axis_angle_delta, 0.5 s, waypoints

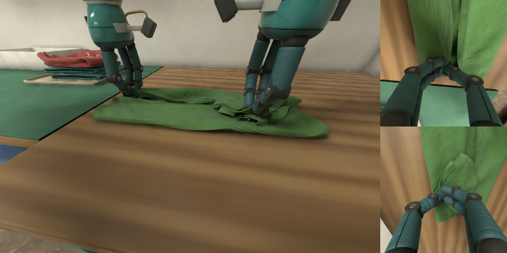R 375 -110 48, 8 -1 -100, 99 -15 8, 0, tips 0 -6 145, 12 4 145, -12 6 146. L 484 144 32, 5 0 -100, -99 14 -5, 0, tips 0 7 145, 12 -6 146, -12 -6 145. Base. Head 0 36. Camera 185 0 136, 81 0 -58, 0 -100 0

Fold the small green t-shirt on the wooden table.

right position: -0.7 0.1 0.1; rotation: 0.03 1.00 -0.07 0.9; gripper: 3.2; thumb: 0.0 -2.0 0.1; index: 0.0 2.1 0.2; middle: 0.0 1.8 0.1
left position: -0.7 0.1 0.1; rotation: 0.04 1.00 -0.02 0.9; gripper: 3.3; thumb: 0.0 1.8 0.1; index: 0.0 -1.8 0.1; middle: 0.0 -1.9 0.2
base: 0.0 0.0 0.0
head: 0.1 -0.1
